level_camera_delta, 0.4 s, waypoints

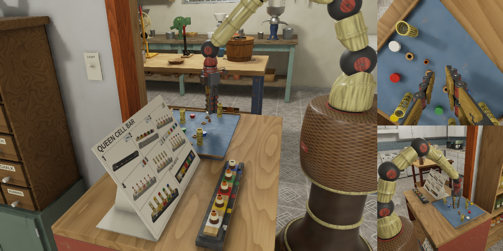R 86 498 1278, 0 100 -1, 50 -1 -87, 24. Base. Camera 595, -2 42 91, 100 4 0

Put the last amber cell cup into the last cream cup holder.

R497532543501500500500 B500500500
